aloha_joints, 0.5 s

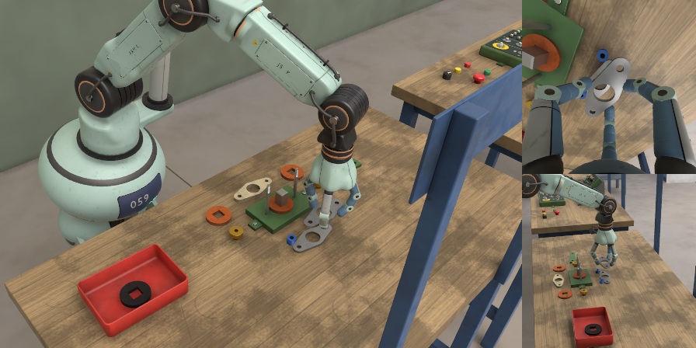R joints -9 28 80 -1 61 17, 543 85 70, 0 1 -100, 99 -14 0, 50, tips 0 -36 147, 26 16 146, -27 17 146. Torso joints 190. Base. Camera 911 -649 791, -47 63 -61, 78 62 5
[-0.152, 0.492, 1.393, -0.025, 1.068, 0.297, 0.35, 0.000, -0.036, 0.147, 0.026, 0.016, 0.146, -0.027, 0.017, 0.146, 0.190, 0.000, 0.000, 0.000]

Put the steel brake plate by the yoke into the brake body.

[-0.176, 0.300, 1.523, -0.029, 1.128, 0.338, 0.24, 0.000, -0.023, 0.142, 0.022, 0.006, 0.144, -0.022, 0.006, 0.143, 0.190, 0.000, 0.000, 0.000]
